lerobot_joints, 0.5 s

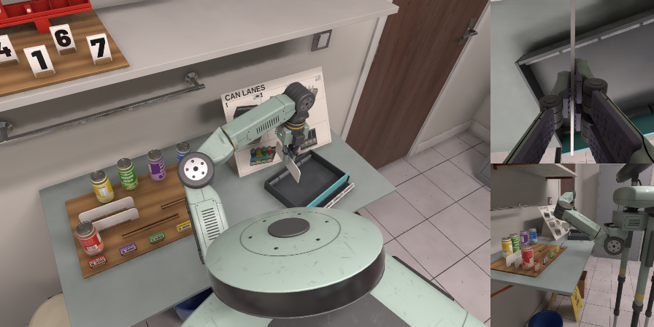R joints 15 117 79 82 64 103 -81, 479 -463 116, 0 0 -100, -37 -93 0, 2. Torso joints 579. Base. Camera 20 252 948, 47 -51 -72, -71 -71 4
{"j1.pos": 15.3, "j2.pos": 116.7, "j3.pos": 79.2, "j4.pos": 81.8, "j5.pos": 64.3, "j6.pos": 103.3, "j7.pos": -81.1, "grip.pos": 2, "t1.pos": 579.0, "forward.pos": 0.0, "left.pos": 0.0, "turn_left.pos": 0.0}

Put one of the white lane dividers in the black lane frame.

{"j1.pos": 33.2, "j2.pos": 115.7, "j3.pos": 87.7, "j4.pos": 68.0, "j5.pos": 66.4, "j6.pos": 101.3, "j7.pos": -100.8, "grip.pos": 0, "t1.pos": 580.2, "forward.pos": 0.0, "left.pos": -0.1, "turn_left.pos": 0.0}
